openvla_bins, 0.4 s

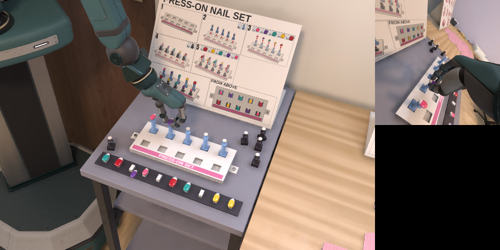R -44 -13 1074, -2 68 73, 94 27 -23, 9, tips 15 33 125, 24 57 125, 7 56 126. Base. Camera 828, 2 -70 -72

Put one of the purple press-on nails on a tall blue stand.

128 128 128 128 128 128 43 128 121 129 128 133 128 128 134 129 128 128 128
